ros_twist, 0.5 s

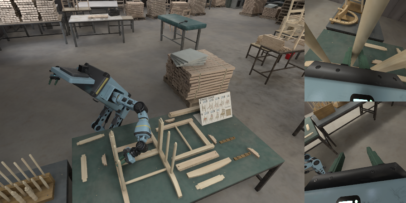R 220 -752 819, 75 44 -49, 51 -86 0, 68. L 433 698 847, 76 -43 -48, -49 -87 0, 20. Base. Camera 809 1305 1917, -62 -50 -61, -64 77 1

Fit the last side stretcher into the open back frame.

right_twist: {linear: {x: 0.000, y: 0.000, z: 0.000}, angular: {x: 0.00, y: 0.00, z: 0.00}}
right_gripper: {position: 0.068}
left_twist: {linear: {x: 0.000, y: 0.000, z: -0.022}, angular: {x: 0.00, y: 0.00, z: 0.00}}
left_gripper: {position: 0.000}
cmd_vel: {linear: {x: 0.000, y: 0.000}, angular: {z: 0.000}}
